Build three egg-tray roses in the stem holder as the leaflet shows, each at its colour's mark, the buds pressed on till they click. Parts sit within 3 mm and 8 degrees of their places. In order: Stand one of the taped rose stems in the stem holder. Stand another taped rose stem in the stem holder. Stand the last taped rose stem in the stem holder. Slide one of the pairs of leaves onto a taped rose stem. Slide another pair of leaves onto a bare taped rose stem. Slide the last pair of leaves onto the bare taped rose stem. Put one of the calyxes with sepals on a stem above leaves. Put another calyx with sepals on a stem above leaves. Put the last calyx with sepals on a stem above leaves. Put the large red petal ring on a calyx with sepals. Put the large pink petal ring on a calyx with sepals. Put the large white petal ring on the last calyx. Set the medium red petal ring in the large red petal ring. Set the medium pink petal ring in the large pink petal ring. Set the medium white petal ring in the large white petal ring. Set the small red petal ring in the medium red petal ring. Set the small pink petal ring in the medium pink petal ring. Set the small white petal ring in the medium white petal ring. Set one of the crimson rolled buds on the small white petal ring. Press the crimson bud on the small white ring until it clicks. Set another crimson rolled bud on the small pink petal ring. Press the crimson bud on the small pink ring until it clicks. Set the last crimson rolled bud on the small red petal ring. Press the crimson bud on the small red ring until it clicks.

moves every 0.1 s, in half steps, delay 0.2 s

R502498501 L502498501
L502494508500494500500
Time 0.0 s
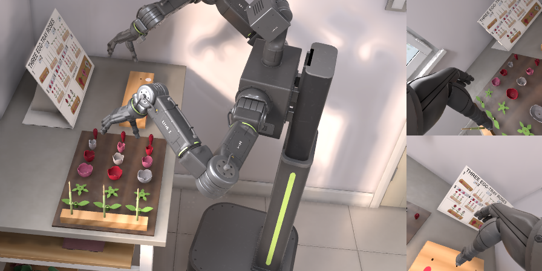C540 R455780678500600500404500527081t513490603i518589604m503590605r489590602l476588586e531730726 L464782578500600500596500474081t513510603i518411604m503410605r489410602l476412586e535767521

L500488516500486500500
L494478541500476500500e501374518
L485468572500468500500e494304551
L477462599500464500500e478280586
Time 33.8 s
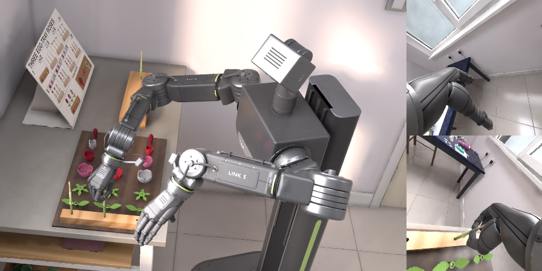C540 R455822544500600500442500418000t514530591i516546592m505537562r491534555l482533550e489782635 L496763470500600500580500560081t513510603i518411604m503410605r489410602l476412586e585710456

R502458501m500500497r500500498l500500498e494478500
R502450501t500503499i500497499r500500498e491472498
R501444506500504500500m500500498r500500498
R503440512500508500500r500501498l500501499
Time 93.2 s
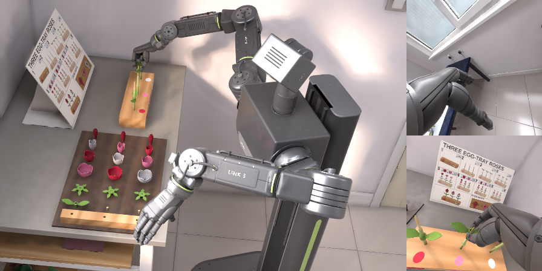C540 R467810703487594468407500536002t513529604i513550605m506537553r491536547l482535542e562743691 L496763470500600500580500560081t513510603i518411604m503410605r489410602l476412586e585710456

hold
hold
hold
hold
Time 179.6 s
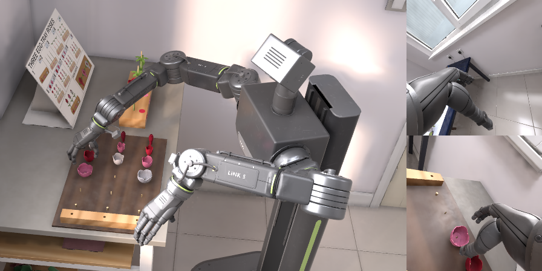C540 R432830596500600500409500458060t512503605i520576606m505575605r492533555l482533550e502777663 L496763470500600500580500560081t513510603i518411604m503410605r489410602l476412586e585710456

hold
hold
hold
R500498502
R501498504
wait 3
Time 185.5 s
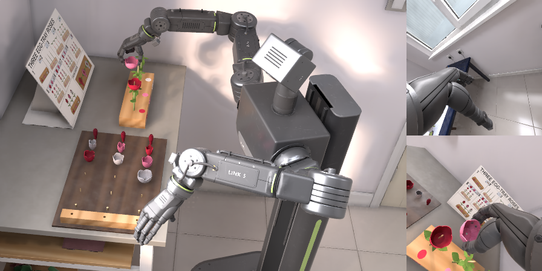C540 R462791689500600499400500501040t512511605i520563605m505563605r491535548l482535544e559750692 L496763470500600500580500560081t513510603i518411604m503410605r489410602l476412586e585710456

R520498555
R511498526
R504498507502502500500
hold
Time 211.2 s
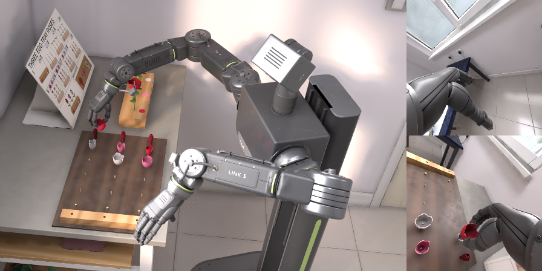C540 R442815631500600500426499432030t513517605i520559605m505560605r491534549l482534544e523764683 L496763470500600500580500560081t513510603i518411604m503410605r489410602l476412586e585710456

R551414596
R552418598
R555428604
R558440609
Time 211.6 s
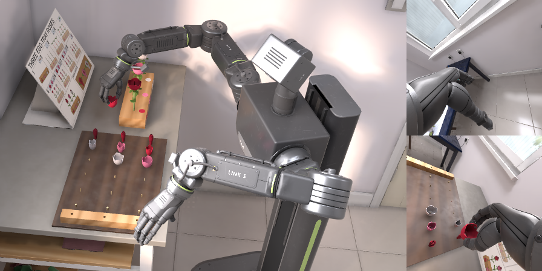C540 R450801647500600500427500432030t513517605i520559605m505560605r491535548l482534544e536757689 L496763470500600500580500560081t513510603i518411604m503410605r489410602l476412586e585710456

R561452612e569486513
R558468607
R550480593
R536492567
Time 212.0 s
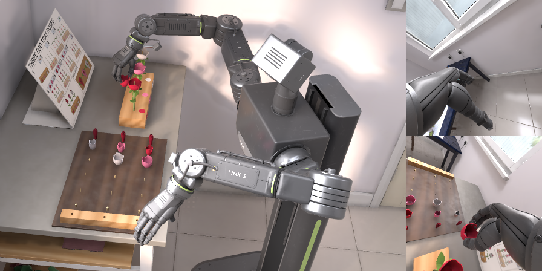C540 R459791664500600500427500432030t513517605i520559605m505560605r491535548l482534544e548753692 L496763470500600500580500560081t513510603i518411604m503410605r489410602l476412586e585710456

hold
R510498514
hold
hold
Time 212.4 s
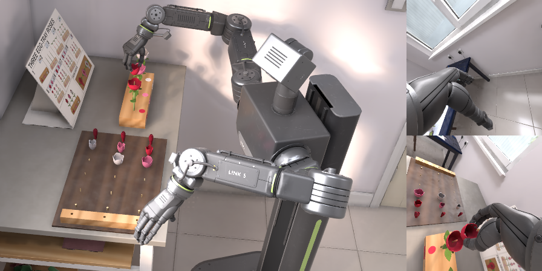C540 R466789677500600499427499432030t513517605i520559605m505560605r491535548l482534544e554752692 L496763471500600500580500560081t513510603i518411604m503410605r489410602l476412586e585710456

hold
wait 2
R502510500500504500500
R502522501500508500500
R502532501500510500500
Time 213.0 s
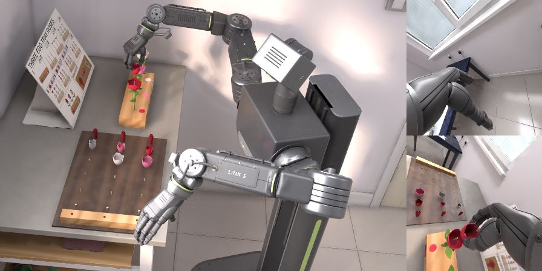C540 R466789677500600500427500432030t513517605i520559605m505560605r491535548l482534544e555752692 L496763471500600500580500560081t513510603i518411604m503410605r489410602l476412586e585710456

R502534501500508502500
R502530500
R502524500
R501520498
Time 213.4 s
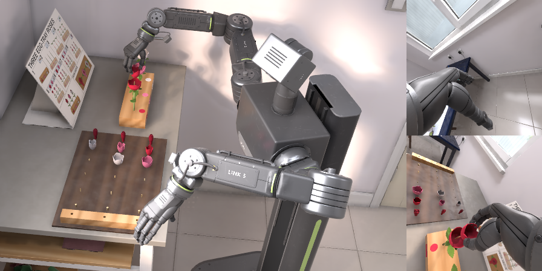C540 R466793677501600500424500435030t513517605i520559605m505560605r491535548l482534544e556752692 L496763470500600500580500560081t513510603i518411604m503410605r489410602l476412586e585710456

R502516500
R502514500
R502514500
R502518500
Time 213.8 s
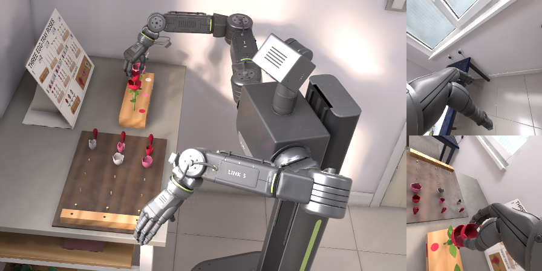C540 R466797677500600500423500436030t513517605i520559605m505560605r491535548l482534544e556752692 L496763470500600500580500560081t513510603i518411604m503410605r489410602l476412586e585710456

R504522499
R504524499
R504522499
R504514499
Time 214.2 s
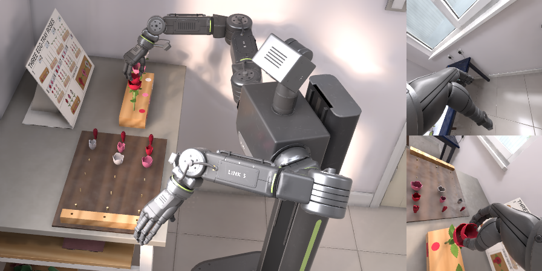C540 R466800677500600500423500436030t513517605i520559605m505560605r491535548l482534544e556752693 L496763470500600500580500560081t513510603i518411604m503410605r489410602l476412586e585710456

hold
R502502500500502500500
hold
hold
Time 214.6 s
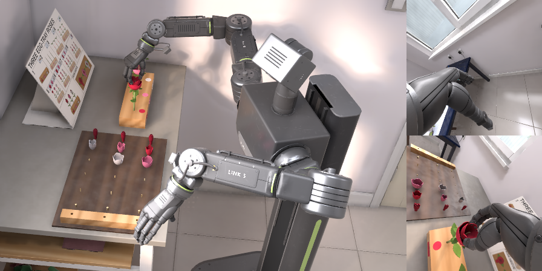C540 R466803677500600500423500436030t513517605i520559605m505560605r491535548l482534544e556753693 L496763470500600500580500560081t513510603i518411604m503410605r489410602l476412586e585710456

hold
Rt501504499i500498500m500498499
Rt500499500i500500501m500499500
Ri500501500m500501500
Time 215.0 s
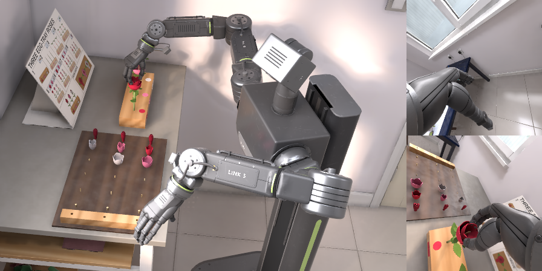C540 R466804678500600500423500437030t513517605i520559605m505560605r491535548l482534544e556753693 L496763470500600500580500560081t513510603i518411604m503410605r489410602l476412586e585710456

Rt500499500i500502500m500502500
Rt500498500i500503499m500503500
Rt500497500i500503500m500503500
Rt500494500i500507500m500507500r500500502l500500501
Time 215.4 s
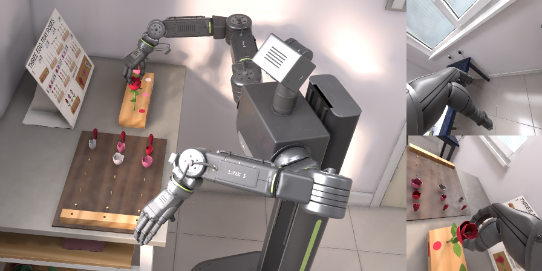C540 R466804678500600500423500437033t513515605i520561606m505561606r491535548l482534544e556753693 L496763470500600500580500560081t513510603i518411604m503410605r489410602l476412586e585710456

Rl500500503
Rt500497500r500499505l500499503
Rl501498503
R501486498r500499504l501499503
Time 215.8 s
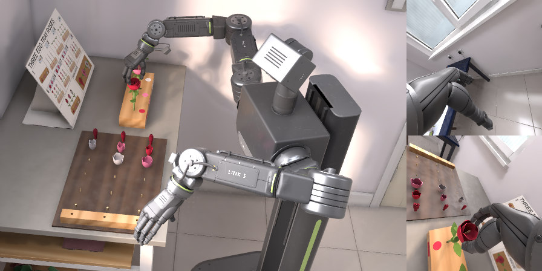C540 R466804678500600500423500437045t513510605i520568605m505568606r491535550l482534546e556753693 L496763470500600500580500560081t513510603i518411604m503410605r489410602l476412586e585710456

R501468498r500500502
R502460500
R504470499r500500501l500500501
hold
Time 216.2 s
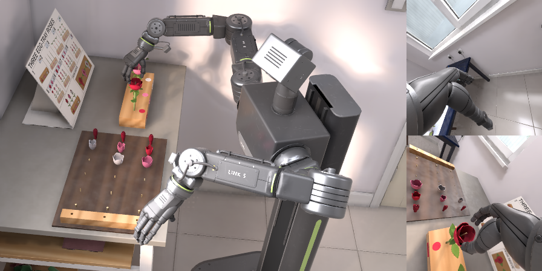C540 R466801677500600500423500437047t513509605i520568605m505569606r492534555l483533549e556752693 L496763471500600500580500560081t513510603i518411604m503410605r489410602l476412586e585710456

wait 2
R502498500
R503498495500498500500
R511500468500492500500
R519502437500486500500
